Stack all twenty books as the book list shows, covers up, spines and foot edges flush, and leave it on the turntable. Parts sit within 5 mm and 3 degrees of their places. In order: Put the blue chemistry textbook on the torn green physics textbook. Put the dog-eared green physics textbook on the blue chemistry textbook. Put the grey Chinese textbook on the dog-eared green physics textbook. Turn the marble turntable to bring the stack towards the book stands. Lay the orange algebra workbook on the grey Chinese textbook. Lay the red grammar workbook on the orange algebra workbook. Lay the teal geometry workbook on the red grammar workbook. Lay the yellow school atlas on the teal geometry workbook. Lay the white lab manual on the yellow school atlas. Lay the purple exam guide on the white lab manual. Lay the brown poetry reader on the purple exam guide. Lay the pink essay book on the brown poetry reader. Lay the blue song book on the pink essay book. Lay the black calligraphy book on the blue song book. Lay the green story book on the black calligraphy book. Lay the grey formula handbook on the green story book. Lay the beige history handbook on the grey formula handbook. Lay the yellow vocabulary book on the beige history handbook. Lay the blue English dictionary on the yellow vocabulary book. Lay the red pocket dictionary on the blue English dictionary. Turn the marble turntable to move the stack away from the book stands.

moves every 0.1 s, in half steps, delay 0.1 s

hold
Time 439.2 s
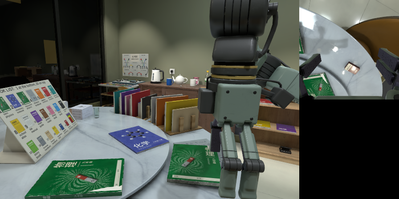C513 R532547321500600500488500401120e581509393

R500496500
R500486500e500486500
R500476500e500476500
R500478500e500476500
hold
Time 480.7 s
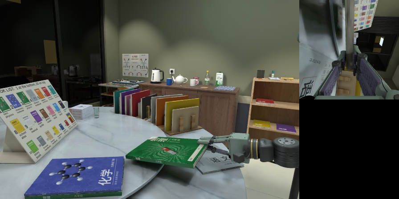C513 R548577411415515551485401505013e677553330

R384480513498468501500
R384482513496470502500
R387482513496472502500
R384480513496470502500
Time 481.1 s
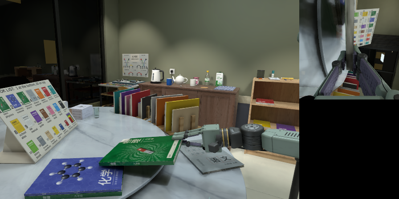C513 R522573414406519527480402502013e641548332

R384480513496470502500
R382482513496470502500
R389484512496472502500
R393484512495474503500
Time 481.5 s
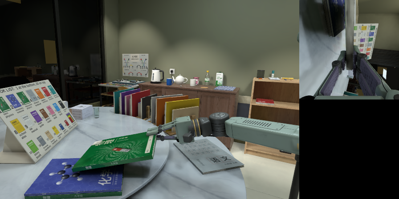C513 R501571416403522508478403499013e621547341

R408486511495478503500e419498564
R431492507496484502500e442500552
R462494502497490504500e467500531
Re487506514
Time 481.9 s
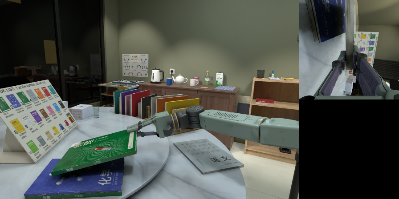C513 R484569418403524494476403497013e604546354

hold
R499496498496500505500
R499498498496500505500
R499498498497500506500
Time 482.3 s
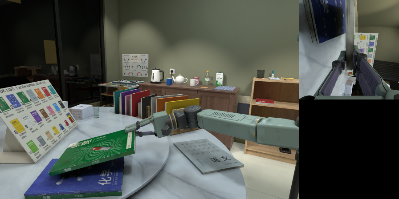C513 R483569418403523493477403498013e603546355

hold
hold
hold
hold
R500494500496500505500
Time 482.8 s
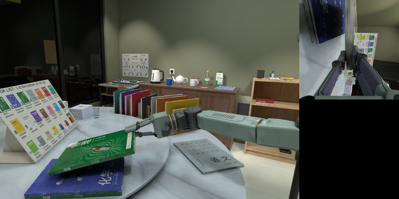C513 R483569418403522493478402498013e603547355

hold
hold
hold
R489500476497498504500
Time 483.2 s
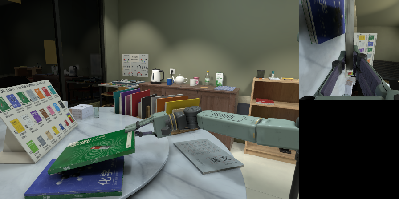C513 R483569418403522493478402499013e603546355

R480504454
R476512443499496503500
R481518456499496503500
R488524473
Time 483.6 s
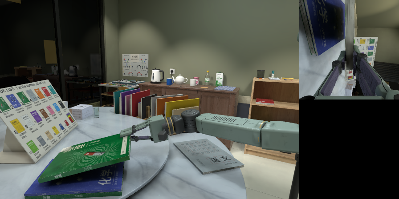C513 R479571410403522492478402498013e604547353

R494526489499498498540
R499522498501500493540e496490502
R499514498501500488540e493478504
R499512498499500482540e493470504
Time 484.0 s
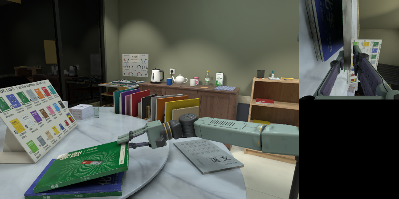C513 R478576407404526491474403497022e604549354

R497516499501500477534e489460508
R498516501502500474500
R498516501504500473500
R498516501504502473500
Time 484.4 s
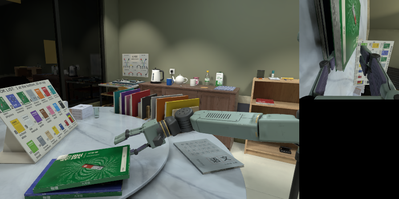C513 R477579407409541491459409496056e602541355

R497514499502502474500
R498514501502502474500
R500516500502500474500
R499516498502500474500
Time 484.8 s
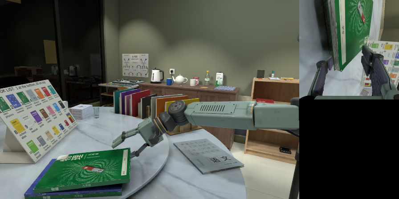C513 R477583407418557493443418495060e600534358

R499514498502500474500
R499512498502502478500
R498508501502502483500
R500504500501500490500e494492510
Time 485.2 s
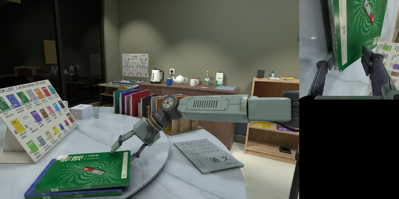C513 R477586407430571495429429494060e596531363

R505500502
R522498502
R540498503
R552498504
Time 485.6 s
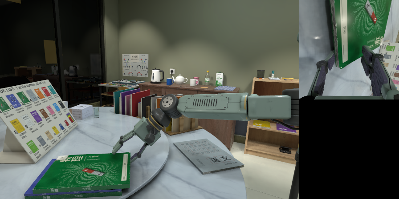C513 R479586407431572495428430494060e597530362

R553498497e528482471
R533492469
R516484437
R506478418
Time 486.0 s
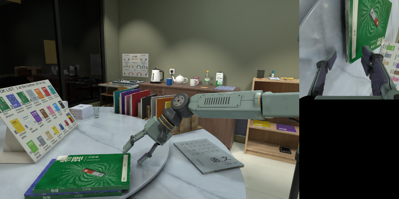C513 R488585404430572495429430494059e602527356

R500478420e536490469
R483484448e511492492
R465494478
R455502497
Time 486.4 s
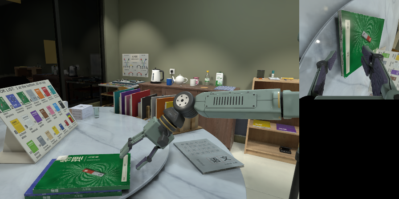C513 R485581391431572495428431494059e607526352

R453502498
R465500498
R476500497
R486500499
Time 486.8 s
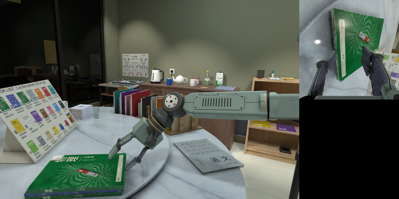C513 R478581390431572495428431494060e603528356

R496498500
R518492504
R536484512499500503500e525478480
R533470537499500512500e523476483
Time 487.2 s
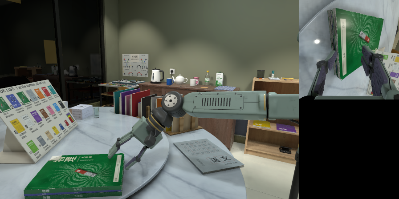C513 R479580391431572495428430494059e603528356

R520460567500500521500e504478500
R506452588498500526500e492486511
R504450591496500527500
R502452583498500526500
